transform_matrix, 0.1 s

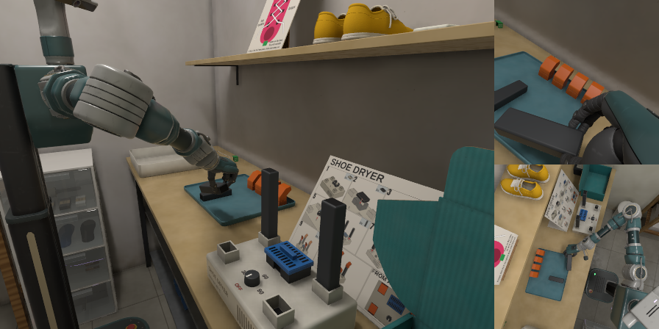R 447 -192 147, 9 32 -94, 95 25 17, 32, tips 15 24 124, 23 70 125, 6 70 125, -10 43 56, -22 42 51. Base. Camera 93 -1032 497, 45 84 -30, 88 -48 -1
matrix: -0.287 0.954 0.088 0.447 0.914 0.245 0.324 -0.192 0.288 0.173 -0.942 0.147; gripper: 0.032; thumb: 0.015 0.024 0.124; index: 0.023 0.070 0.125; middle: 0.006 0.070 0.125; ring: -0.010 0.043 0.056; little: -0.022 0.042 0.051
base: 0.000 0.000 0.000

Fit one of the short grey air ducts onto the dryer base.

matrix: -0.397 0.905 0.155 0.433 0.903 0.355 0.243 -0.226 0.165 0.236 -0.958 0.165; gripper: 0.017; thumb: 0.017 0.050 0.116; index: 0.022 0.057 0.122; middle: 0.006 0.058 0.121
base: 0.000 0.000 0.001
